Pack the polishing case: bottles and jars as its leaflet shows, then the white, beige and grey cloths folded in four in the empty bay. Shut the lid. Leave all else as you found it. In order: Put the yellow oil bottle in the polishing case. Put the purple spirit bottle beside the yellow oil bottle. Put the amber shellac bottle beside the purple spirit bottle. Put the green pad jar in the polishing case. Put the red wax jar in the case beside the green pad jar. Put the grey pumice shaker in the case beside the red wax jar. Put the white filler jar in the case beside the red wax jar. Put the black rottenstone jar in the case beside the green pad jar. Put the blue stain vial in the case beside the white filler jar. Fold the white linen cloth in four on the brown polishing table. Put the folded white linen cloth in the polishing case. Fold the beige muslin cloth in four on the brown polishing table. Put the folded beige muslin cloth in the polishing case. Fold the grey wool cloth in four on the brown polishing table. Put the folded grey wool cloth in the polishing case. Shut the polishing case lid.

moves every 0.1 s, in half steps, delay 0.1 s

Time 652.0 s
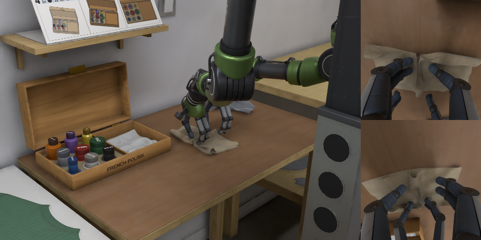C523 R536669629492599488566496425060t500461646i512538647m488538647e619593572 L519674618510599507435501576033t500526645i512475646m488475646e535591519

L497496506501500501500t500505500i500495500m500494500
L497494506503500503500t500504500i500496500m500496500
L497494503t500506500i500494500m500494500
L497494503t500504500i500496500m500496500
L497494503501500501500t500504500i500496500m500496500
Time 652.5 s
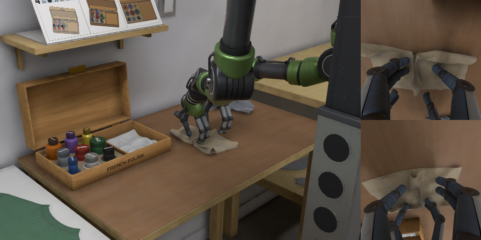C523 R536669629492599488566496425060t500461646i512538647m488538647e619593572 L518673620509599509435499576047t500533645i512468646m488468646e535590520

L496494504
Li500498500
hold
hold
hold
L501502496497500497500t500498500i500502500m500502500
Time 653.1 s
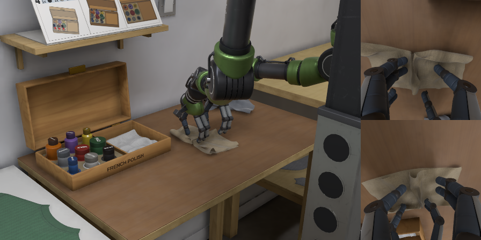C523 R536669629492599488566496425060t500461646i512538647m488538647e619593572 L517673620509599509435499576053t500536645i512465646m488466646e535590521

L501504493494502495500t500492498i500506499m500506499
L501508490493502493500t500497500i500502500m500502500
L501512490493502493500t500489498i500509499m500509499
L501516493496500496500t500501501i500500501m500500501
L501516496
